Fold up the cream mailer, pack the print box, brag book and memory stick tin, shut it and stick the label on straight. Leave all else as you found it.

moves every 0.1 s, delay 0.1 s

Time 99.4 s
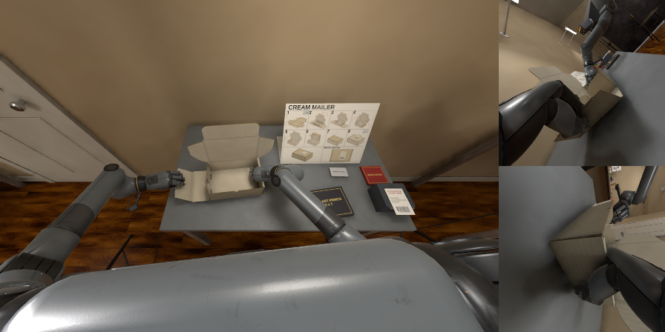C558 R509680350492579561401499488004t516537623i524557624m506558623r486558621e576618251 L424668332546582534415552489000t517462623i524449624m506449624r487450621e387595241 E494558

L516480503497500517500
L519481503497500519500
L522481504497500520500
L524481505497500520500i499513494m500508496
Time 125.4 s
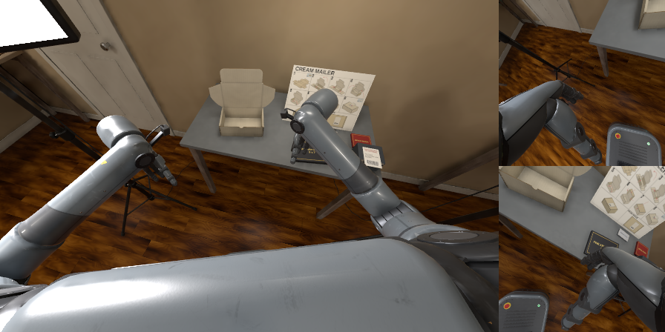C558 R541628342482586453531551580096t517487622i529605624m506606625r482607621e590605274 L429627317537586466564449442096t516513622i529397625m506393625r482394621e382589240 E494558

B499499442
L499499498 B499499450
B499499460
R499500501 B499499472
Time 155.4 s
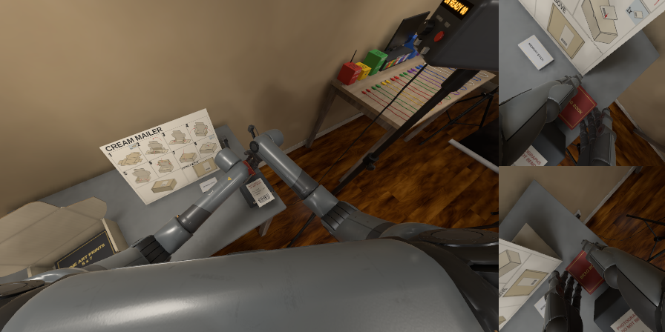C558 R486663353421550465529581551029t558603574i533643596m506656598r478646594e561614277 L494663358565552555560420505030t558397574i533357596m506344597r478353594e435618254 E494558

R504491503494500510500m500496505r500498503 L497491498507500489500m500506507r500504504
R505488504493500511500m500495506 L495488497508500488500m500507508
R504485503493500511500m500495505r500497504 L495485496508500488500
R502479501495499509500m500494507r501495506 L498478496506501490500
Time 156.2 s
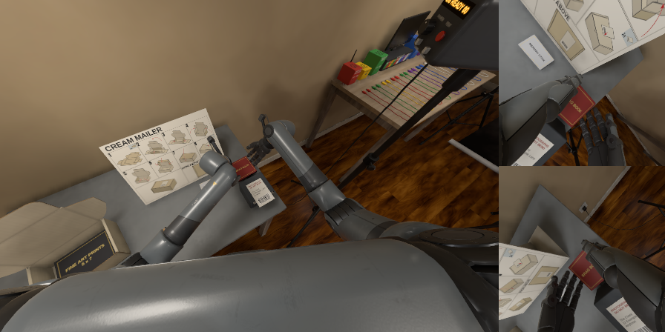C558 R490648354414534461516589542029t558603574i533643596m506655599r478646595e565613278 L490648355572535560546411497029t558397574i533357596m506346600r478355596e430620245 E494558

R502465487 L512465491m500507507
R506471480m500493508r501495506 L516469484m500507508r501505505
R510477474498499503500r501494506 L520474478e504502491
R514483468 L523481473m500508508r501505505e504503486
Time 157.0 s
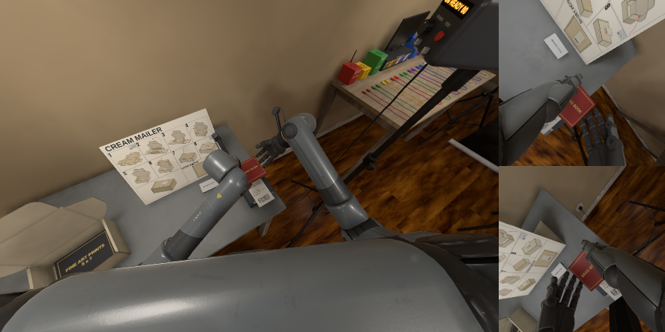C558 R500631339414535462517589543029t558603574i533643596m506654601r478644597e573616266 L500631340571535560547412497029t558397574i533357596m506346600r478355596e433621239 E494558

Rm500493507 L504498503m500509509
Rm500494507
Rm500493507r501495506
Rr501495505
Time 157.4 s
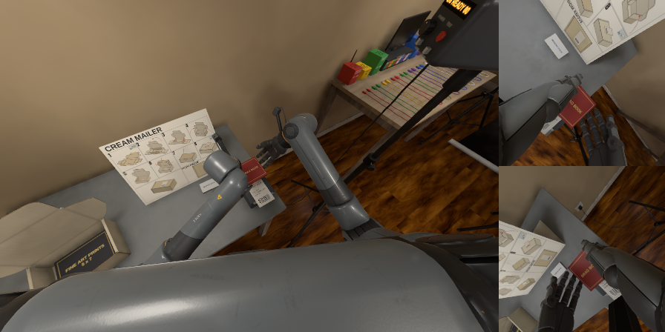C558 R500631339415535461517589542029t558603574i533643596m506654600r478645597e574615266 L500631339572536560547412497029t558397574i533357596m506347601r478356597e433621238 E494558

Rm500492508r501494506
Rm500492508r501494506
B499500499
B493500493
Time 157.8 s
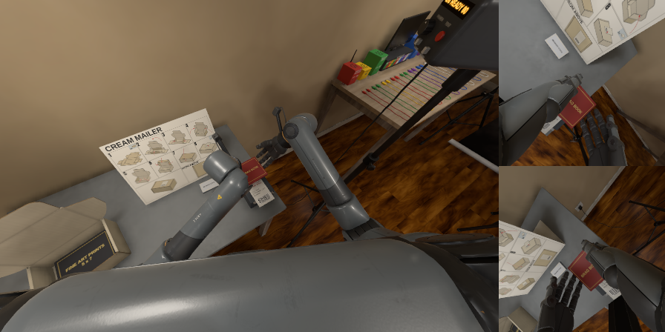C558 R500631339415535461517589542028t558603574i533643596m506653601r478644597e574615266 L500631339572536560547412497029t558397574i533357596m506347601r478356597e433621238 E494558

B484500482
Rm500492508 B474501470
B465501459
R497498493 L507495498 B457502451
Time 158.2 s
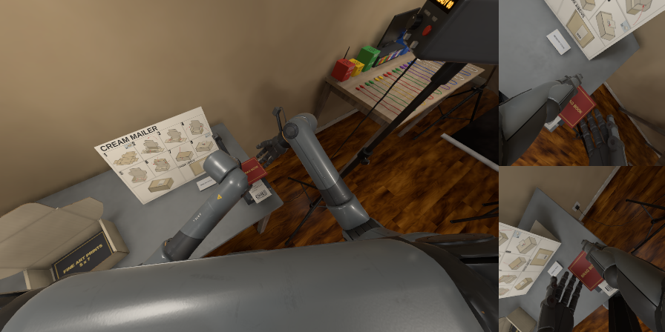C559 R500631339415535461517589542028t558603574i533643596m506653601r478644597e575615262 L500632339572536560547412497029t558397574i533357596m506347601r478356597e434621236 E494558

Rr501495505 B450503444
Rm500492509 Lm500508509 B444504437
R495498495 B439504434
L505496500 B435505431
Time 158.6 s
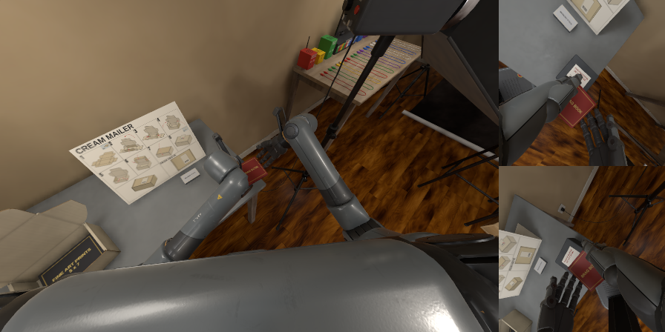C559 R500631339415535461517589543028t558603574i533643596m506653601r478644597e575615260 L500631339572536560547412497029t558397574i533357596m506347601r478356597e434621236 E494558

L505496500m500508508 B433505428
B432505428
Rm500492508 B431505429
B433505430
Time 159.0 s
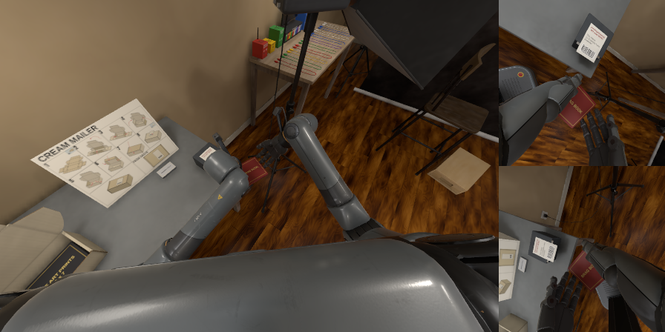C558 R501631339415535461517589543028t558603574i533643596m506653601r478644597e575615260 L500631339572536560547412497029t558397574i533357596m506347601r478356597e434621237 E494558

B437505433
Rm500492508r501495506 B441504439
B446503446
Rr501496505 B453503452
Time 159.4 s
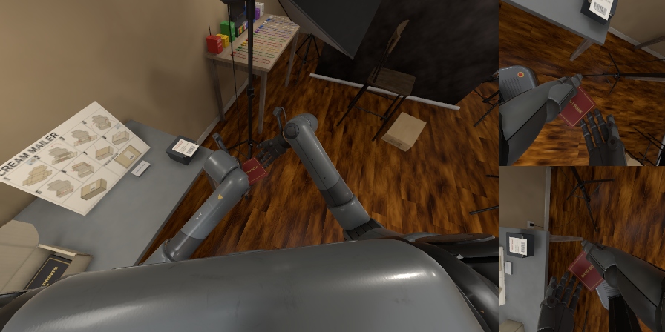C558 R500631339415535461517589543028t558603574i533643596m506653601r478644597e575615262 L500631340571536560547412497029t558397574i533357596m506347601r478356597e433621238 E494558

Lm500509509 B461502458
B469502468
B478501479
L503498505 B488501489
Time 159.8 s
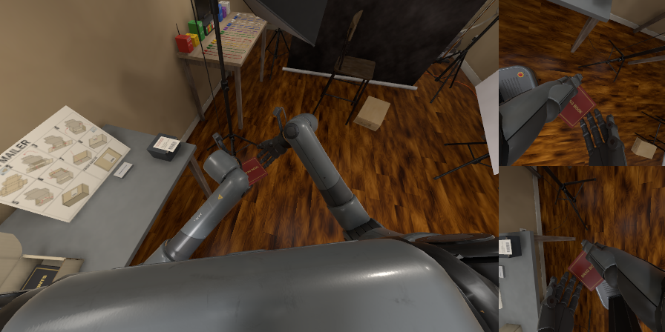C558 R501631340415535461517589543028t558603574i533643596m506653601r478645597e574616265 L500631340571536560547412497029t558397574i533357596m506347602r478356597e433621239 E494558

R492500499m500491509r501496505 L502498505m500508508 B496501498
L502499505 B500501506
Rr501495505 B501501516
Rr501493507 B500501526
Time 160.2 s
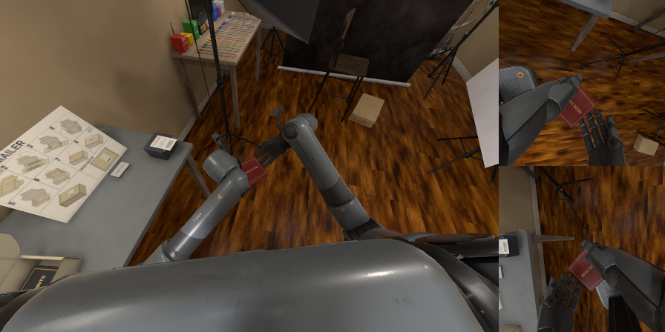C558 R500631339415535461517589542028t558603574i533643596m506653601r478645597e573615266 L500631339571536560547412497028t558397574i533357596m506347602r478356597e433621238 E494558

R493499496 B500501536
Rm500491509r501496504 L504496500 B500501547
B500501555
L503498503502500496500 B500501562
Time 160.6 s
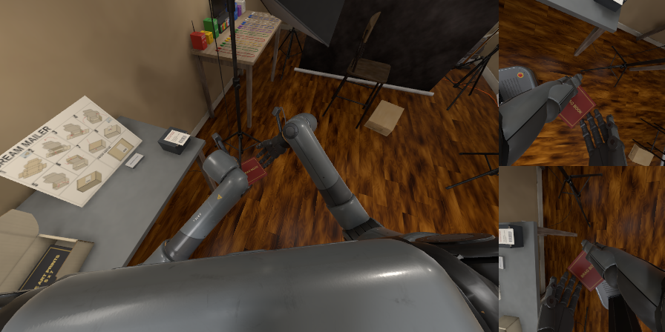C558 R500631339415535461517589543028t558603574i533643596m506653601r478644597e572615268 L500631340571536560547412497029t558397574i533357596m506347601r478356597e432621237 E494558

Lr501505505 B500501568
R494499496 B499501574
Rr501496504 B499501577
B499501580
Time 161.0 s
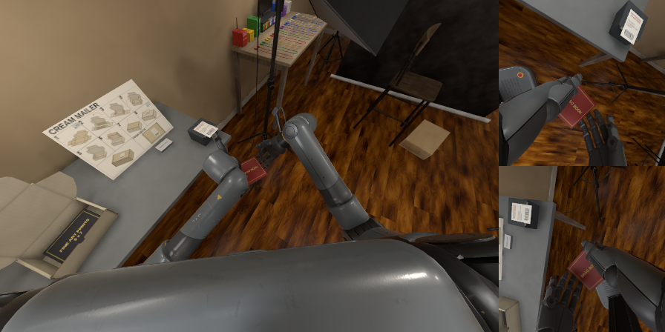C558 R500631339415535461517589542028t558603574i533643596m506653601r478644597e572615268 L499631339571536560547412497029t558397574i533357596m506347601r478356597e432621236 E494558

B500501581
R494499497 B500501581
Rm500491510 B499501578
B499501575
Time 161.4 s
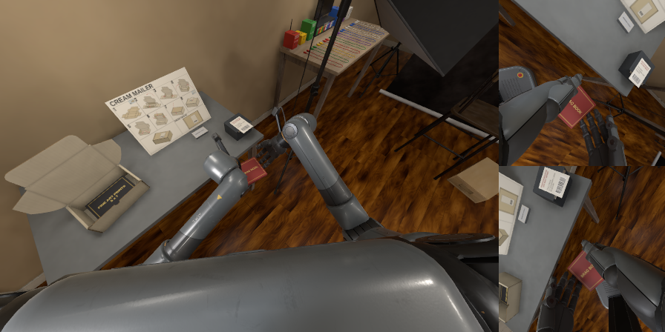C558 R500631339415535461517589542028t558603574i533643596m506653601r478644597e572615268 L499631339571536560547412497029t558397574i533357596m506347601r478356597e432621236 E494558

Rm500491510 B499501571
Rm500491509 Lm500507508 B499501566
Rm500492509 Lr501505506 B499501558
B499501551
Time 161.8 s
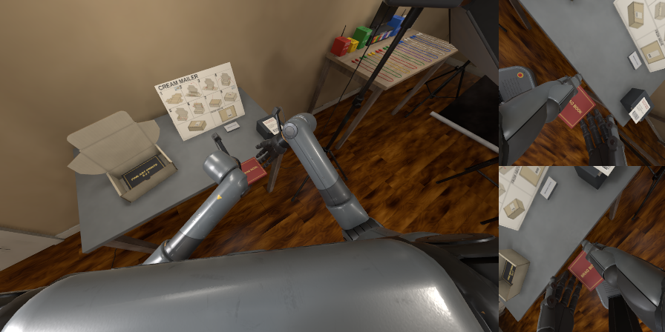C558 R500631339415535461517589542028t558603574i533643596m506653601r478644597e573615268 L500631340571536560547412497029t558397574i533357596m506347601r478356597e433621237 E494558

B499502542
R496499496m500491510r501496505 L506497501m500507508 B499502532
Rm500491509 B499502522
R497499497 Lm500507507 B499502512
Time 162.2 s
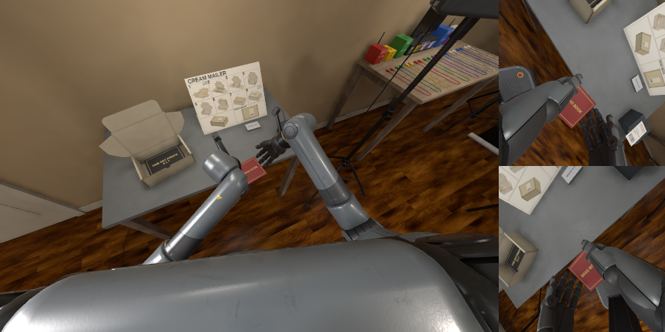C558 R500631339415535461517589543028t558603574i533643596m506653601r478644597e574615266 L500631339571536560547412497029t558397574i533357596m506346600r478355596e433621238 E494558

Rm500492508 L506497502m500508508 B501502507
Rm500493507 B507502512
Lm500509509 B516502526
Rm500494506r501498502 L503498505 B525502538
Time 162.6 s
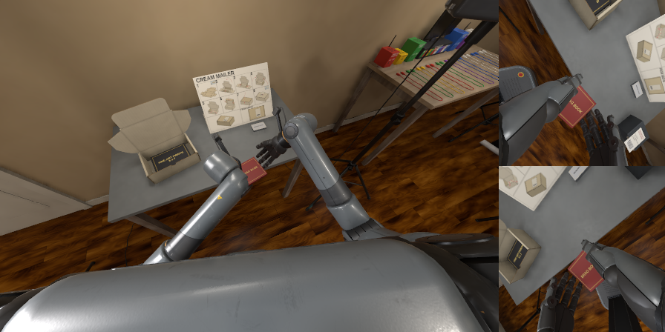C558 R500630340415535462517589543027t558603574i533643596m506651604r478643599e572616270 L500631340571536560547412497029t558397574i533357596m506346600r478355596e432621239 E494558

Rm500494505 Lm500510510 B532503545
R492501500m500494505 B537503552
R493500497m500494504 B541503558
Rm500496503r500499502 B542503560
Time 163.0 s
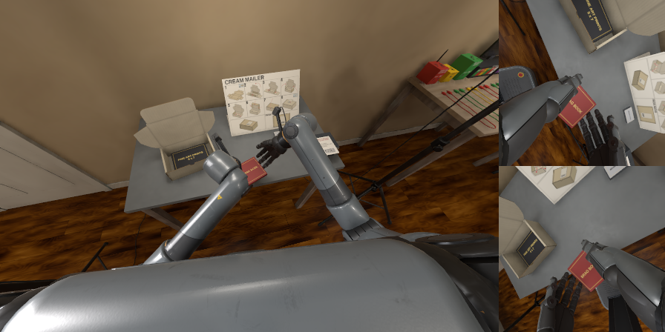C558 R500631339415535461517589543027t558603574i533643596m506652603r478643598e572615270 L500631339571536560547412497029t558397574i533357596m506347601r478355597e432621239 E494558

Rm500496502 B541502561
Rm500494504r501497503 L503497502 B537502556
Rm500494505r501497504 B532502548
Rm500493506 Lr501505505 B525501538
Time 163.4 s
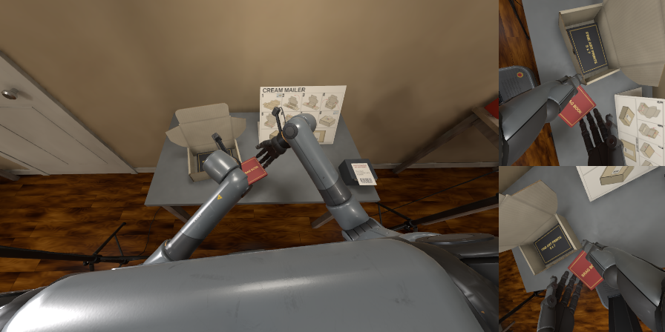C559 R500631339415535461517589542029t558603574i533643596m506654598r478646596e573615268 L500631339571536560547412497028t558397574i533357596m506348602r478356597e433621238 E494558

Rr501497503 B517501523
R497498495m500493507r501496504 L507496498 B508500508
R498498495m500493508r501496504
Rm500493509r501495505
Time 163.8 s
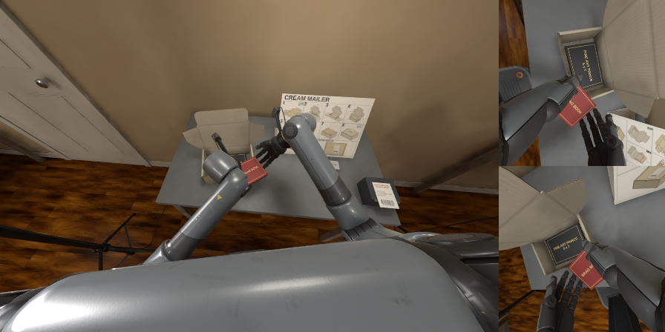C559 R500631339415535461517589542029t558603574i533643596m506654597r478646594e574615265 L500631339572535560547412497028t558397574i533357596m506348602r478356598e434621238 E494558

Rr501494506
Rm500492510
Lm500507508
R495499498 Lr501504504
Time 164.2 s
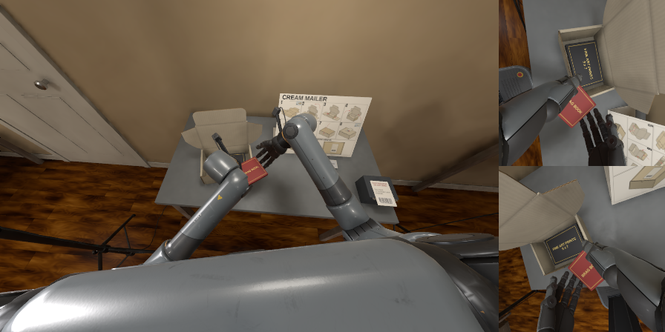C558 R500631339415535461517589542029t558603574i533643596m506654599r478645595e574615266 L500631340571536560547412497028t558397574i533357596m506348602r478357598e433621238 E494558

Rm500492510r501494506
Rm500491510 Lm500507508
Lm500506507r501504504
R500500500500500500500m500491510r501494507 L500500500500500500500
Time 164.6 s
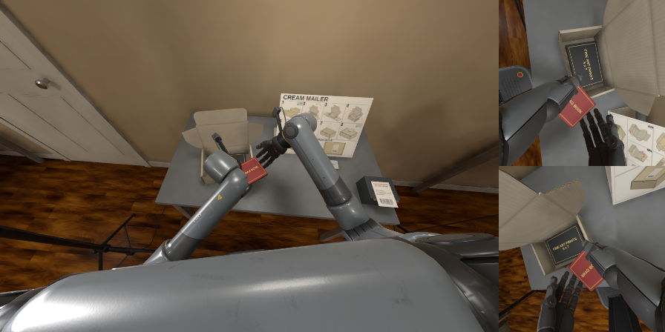C558 R500631339415535461517589542028t558603574i533643596m506653601r478644596e574615266 L500631339571536560547412497029t558397574i533357596m506346601r478356597e433621238 E494558

Lm500508508
Rr501496505 Lm500507507r501504505
Rm500493507 Lm500506505
R497499498m500494506r501498502 Lr500503503
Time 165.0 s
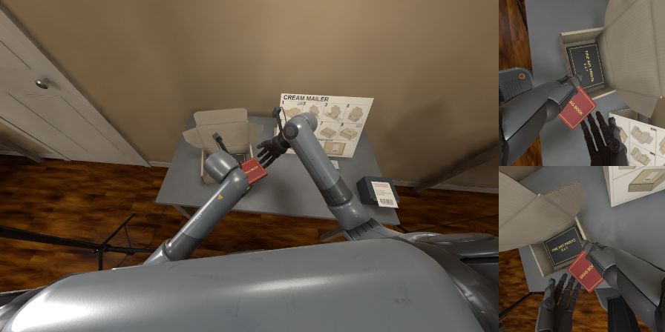C558 R501631340415536462518588543027t558603574i533643596m506650605r479641601e574615266 L499632339571538560548413498028t558397574i533357596m506349604r478358599e433621238 E494558

Rr500499501 Lm500506505r500501501
Rm500495505r500500501 L502498501m500504503
Rr501500500 Lr500500501
Rm500495505r500501499 Lr500500501
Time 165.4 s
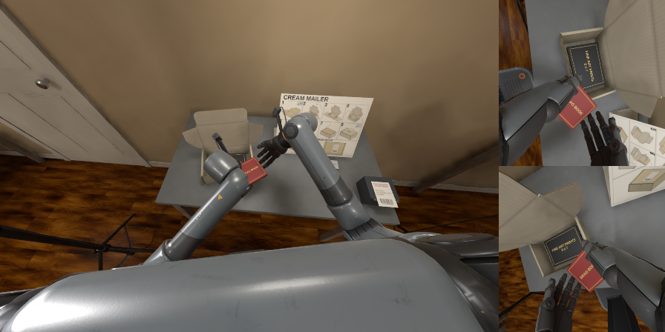C558 R501631339415536462518588543027t558603574i533643596m506650605r478642600e574615266 L499632339571537560548412498028t558397574i533357596m506349603r478357599e433621238 E494558

Rm500495504r501500500 Lm500506505r500501501
Rm500496504r500502498 Lm500506506r501504504
Rm500497503r500502498 Lr500501500
Rm500498501 Lm500504505r500499498
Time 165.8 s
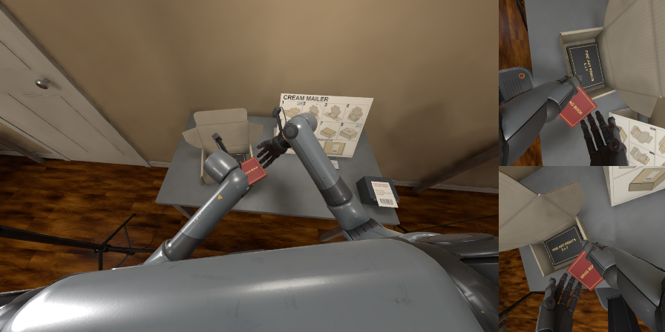C558 R501631339415536462518588543027t558603574i533643596m506652603r478643598e574615266 L499632339571537560548412498027t558397574i533357596m506351604r478359601e433621238 E494558

Lr500498496
Rr500501499 Lm500502503r500498496
R492498500499502502500m500496504 L498496503501503497500m500501502r500498496
R481496502498505504500r500499500 L491493507502507496500m500500501r500498495
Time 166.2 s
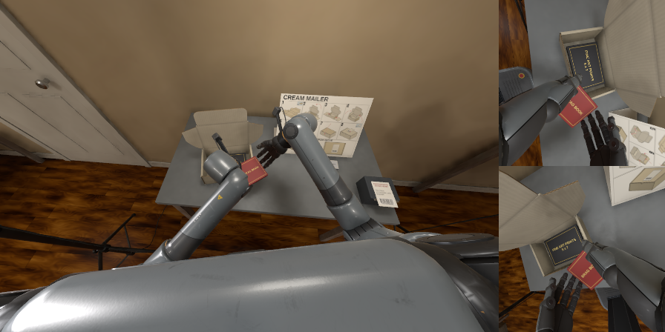C558 R500631339415536462518589543028t558603574i533643596m506653600r478646596e573616266 L500632339571537560548412497027t558397574i533357596m506350604r478358600e433621239 E494558

R471496506498509504500 L481492512503511496500m500501501e493499499
R465497511498512503500m500496505 L473494517502513496500m500501501r501503501e491498504
R464499516499514502500m500493508r500499502 L470497522501515497500r500501499
R462502521499515502500r500499502 L468500527501516498500m500504505r501503502
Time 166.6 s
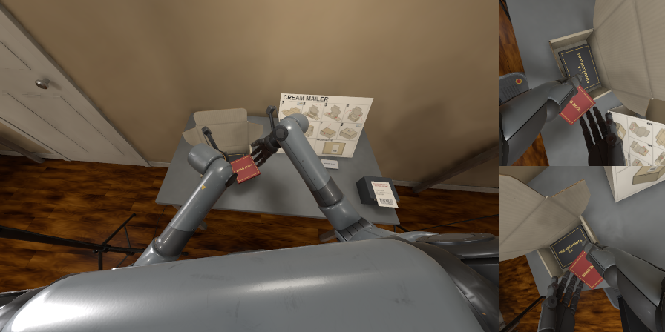C558 R489630344409533475522590538029t558603574i533643596m506655598r478646594e566617268 L490630344581534548544411489030t558397574i533357596m506344598r478355594e427620242 E494558

R462505525500515502500m500495506e484497515 L468504531501515498500m500505506
R464508527500514502500m500495507r501497504e493492522 L470506532501514497500r500502502
R471512525500512503500m500494507r501496505e494492520 L476509528502512497500m500506507r500502503
R479516520500508503500m500492509e491495512 L484514522502508498500m500507508r501502504
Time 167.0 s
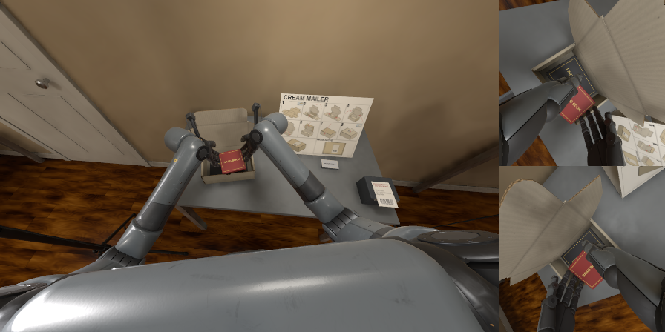C558 R475633356406534494530589533029t558603574i533643596m506655599r478647594e561614276 L476633356589534529540411480030t558397574i533357596m506344597r478355593e418615252 E494558

R487521512500505503500m500494507 L492520514501505498500m500508509
R492526505m500493508r501496504 L499526506m500509510r501503505
R495528501e500500500 L503529502m500510510
R496528500m500493507r501496504e501500501 L504529501m500510510r501503504
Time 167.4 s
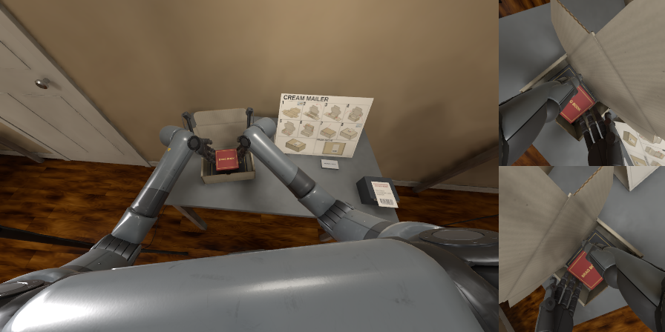C558 R472644361406533500532590531029t558603574i533643596m506654600r478645596e560614277 L472643361591534524539411477030t558397574i533357596m506345599r478355594e418614255 E494558

R496525501m500492508 L505525501i500501501m500510510r501503505
R496520501m500491509r500501499 L504520501r500501502
R498514500499500502500r500502498 L502513501i500500501m500510510
R504509500m500493507r500501499 L495508499i500499500
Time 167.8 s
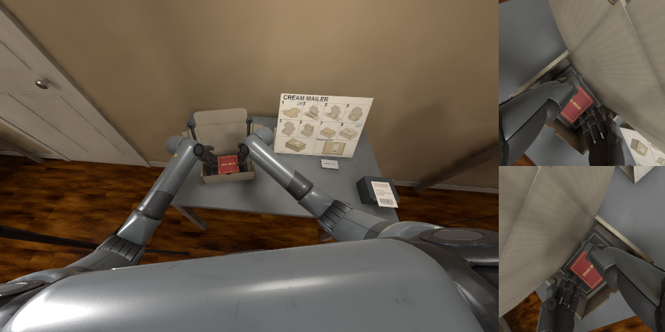C558 R471653362406534501532589532027t558603574i533643596m506652602r478641600e559614278 L472652363591534524539411476027t558397574i533358597m506350604r478358600e419614255 E494558

R508508501m500495506r500503497 L492507499m500504505r500498498
R512507502 L489505500r500497497
R511500501m500499502r499506494 L491498499m500499500
R507487500m500502498r500504496 L493489497m500498498
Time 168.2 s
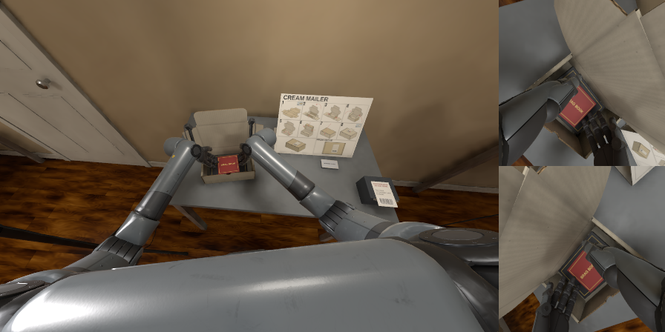C558 R475654362406533500532590531025t558603574i533643596m506647608r478642599e561614276 L468653362591533524539411476023t558397574i533357596m506359613r478356598e418614253 E494558

R504476497m500505494r500502498 L496477495m500495495
R503468494r500501499 L499468494m500492492
R502464494m500504495 L500464493m500491491
R502464494e508497503 L500464492
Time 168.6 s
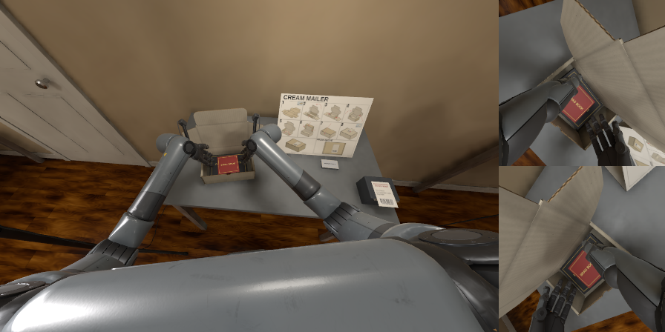C558 R477643360405532500530590531027t558603574i533643596m506651603r478645597e564614276 L467642360592532524538410477027t558397574i533357596m506351606r478356597e415614252 E494558

R502473495 L500473495
R500487498 L500487498
R500497500
hold
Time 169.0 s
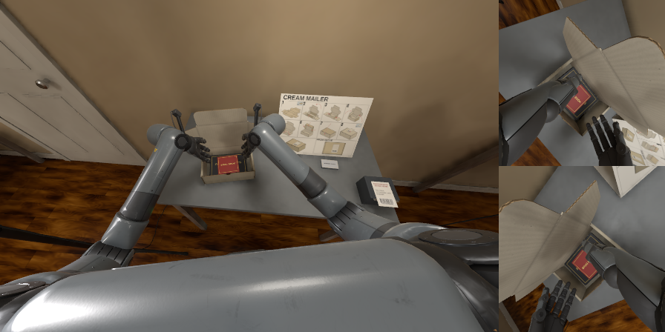C558 R478634359405532500530590531028t558603574i533643596m506653601r478644597e565613276 L467633358592532524538410477029t558397574i533357596m506347601r478356597e414613252 E494558

hold
hold
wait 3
Rt503498501i500499502
Rt519481511i499492509m500494506r500498503
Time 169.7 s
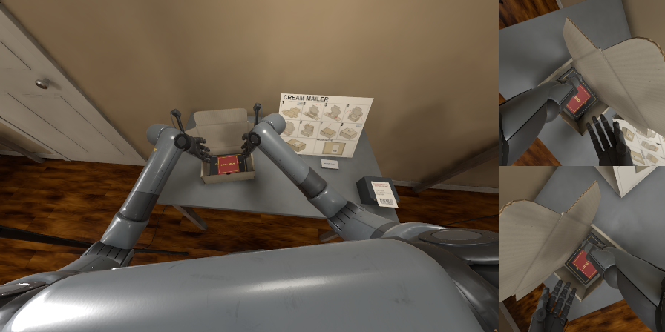C558 R478634359405532500530590531028t558603574i533643596m506653601r478644597e566613276 L467633358592532524537410477029t558397574i533357596m506347601r478356597e414613252 E494558

Rt521453530i498483517m500484514r501489510
Rt500424544i496468523m500467520r502482515
Rt457409540i497475517m500469516r503471519
Rt441426522m500473509r503474514
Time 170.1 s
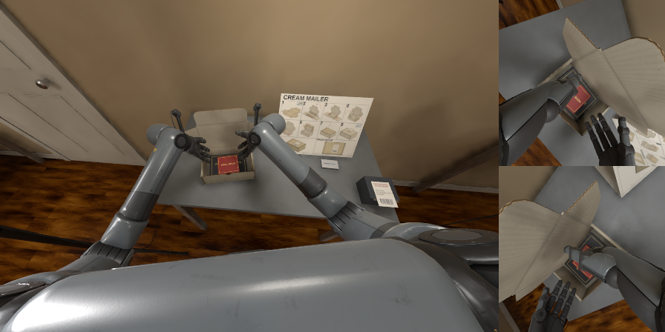C558 R478634359405532500530590531059t575548610i530618618m506629619r480631609e565613276 L467633358592532524537410477029t558397574i533357596m506347601r478356597e414613252 E494558

Ri499493503m500484504r502483508
Rt481480497r501491503
Rt491492497
R511502500499501497500m500499500 L497500497500502503500
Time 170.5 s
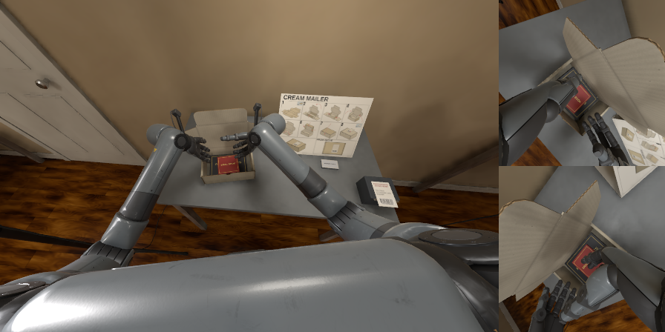C558 R478634359405532500530590531096t522489623i529606623m506608625r482608620e565613276 L467633358592532524537410477029t558397574i533357596m506347601r478356597e414613252 E494558

R529506501498502492500 L491501491501505507500e487494498
R543509502498503488500 L486501486501508510500
R550510502497504486500 L483502483501510511500
R553512503496505484500 L482502482501511512500
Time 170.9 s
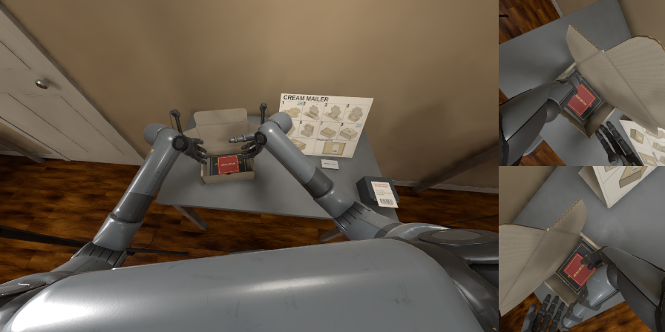C558 R491637360410544502543586527096t517487621i529606624m506607625r482607621e573612275 L462634353589542516545415472029t558397574i533357596m506347601r478356597e408611250 E494558

R557513503496505483500 L481502481501512514500
R560513504496505482500 L480502480502513515500
R560513504496505482500e523489502 L480503480502513514500
R559514503496505482500e522488503 L480503480501513514500
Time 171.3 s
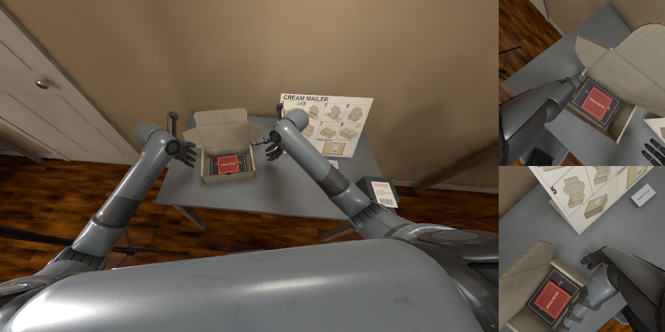C558 R517644361425566506565573518096t517487621i529606624m506607625r482607621e582608275 L453636344580560502556427461029t558397574i533357596m506347601r478356597e400606246 E494558

R560514503496505482500e520489502 L480502480501513514500
R560514504496505482500e517489502 L481502480501512515500
R559514504496505482500e514489502 L481503480501512514500
R559514504496505482500e513489503 L480503480501512514500
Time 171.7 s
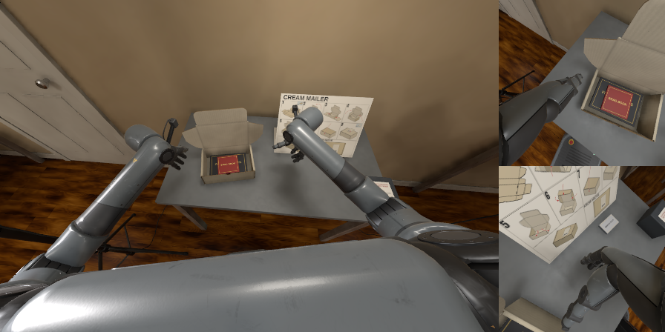C558 R544651363445584506584554509096t517487621i529606624m506607625r482607621e590603276 L444638335564576490562441449029t558397574i533357596m506347601r478356597e392601242 E494558

R558514503496505482500e512489504 L481504479501512514500
R559514503496505482500 L481503479501513515500
R559515504497505482500 L481503480501513515500
R556515504497505482500 L482503480501512514500
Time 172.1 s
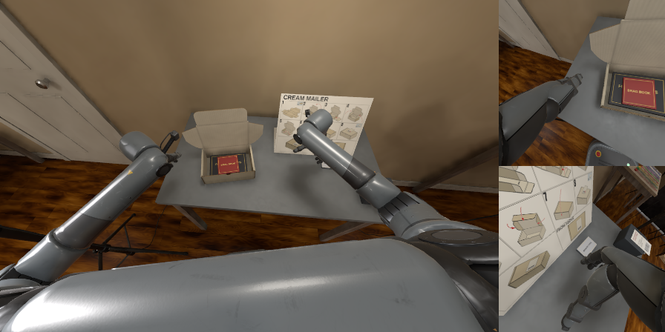C558 R571657365470595504595530499096t517487621i529606624m506607625r482607621e594599278 L434640326543588482563456436029t558397574i533357596m506347601r478356597e386595236 E494558

R553514503497505483500 L483503481501511512500
R549512503497505485500e501492510 L484503482501510511500
R546512503497504486500 L486504483501510511500
R535508502498503489500 L489503488501507509500
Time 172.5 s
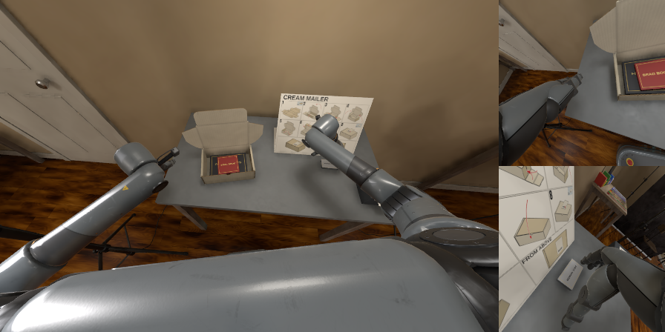C558 R595664366494600500599506491096t517487621i529606624m506607625r482607621e594596282 L426641317523595478558468425029t558397574i533357596m506347601r478356597e381588230 E494558

R515504501 L495501495500503504500
hold
hold
hold
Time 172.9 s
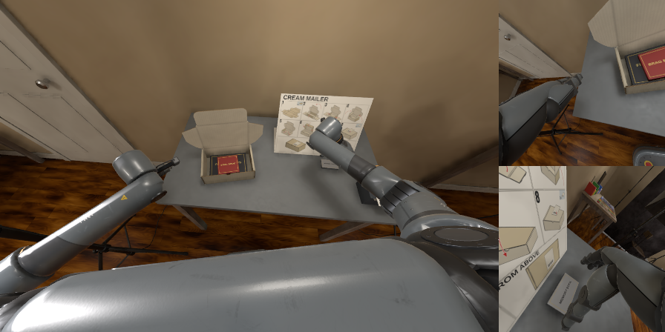C558 R601665367501600499599499489096t517487621i529606624m506607625r482607621e594596283 L424642315516596477556472422029t558397574i533357597m506347601r478356597e380587229 E494558

hold
R501513500
R501525501
R501528501
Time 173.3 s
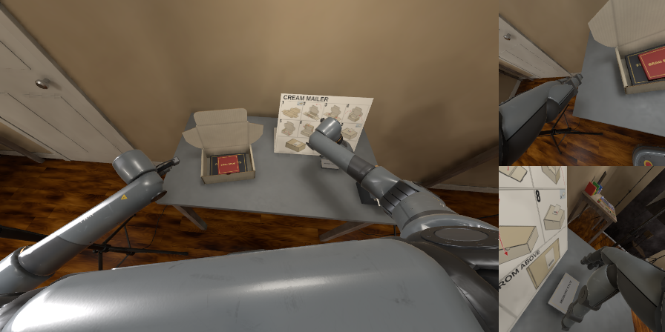C558 R602669367501600499599499489096t517487621i529606624m506607625r482607621e591597284 L424642315517596477556472422029t558397574i533357597m506347601r478356597e380587229 E494558

R500524501
R500521501
R500518500t500507502i500498501m500497500r500496500
R500512499t500509502i500495501m500495500r501494500
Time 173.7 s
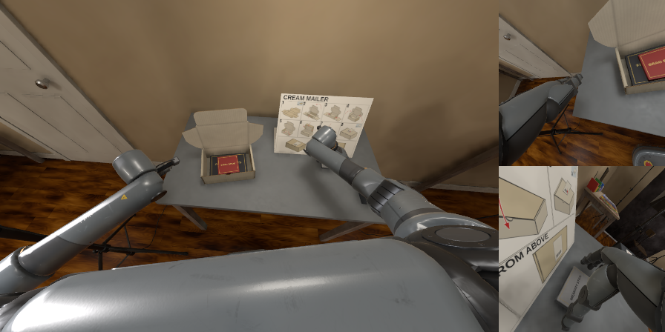C558 R602679367501600499599499489096t517487622i529606624m506607625r482607621e586599286 L424642315517596477556472422029t558397574i533357597m506347601r478356597e381587229 E494558

Rr501494500
R500501500i499494501m500495500r501494500
Ri500497500m500495500
Rt500499500m500499500r500498500
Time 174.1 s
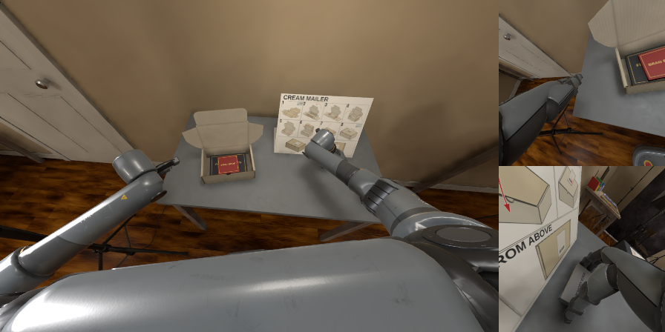C558 R602682367501600499599499489088t517495623i528599625m506601625r483599621e585600286 L424642315517596477556472422029t558397574i533357597m506347601r478356597e380587229 E494558

Rt500504502i500497501m500499500
R500501500t500510502i500494501m500498500
R500503500t500511502i500493501r500497500
R500504500
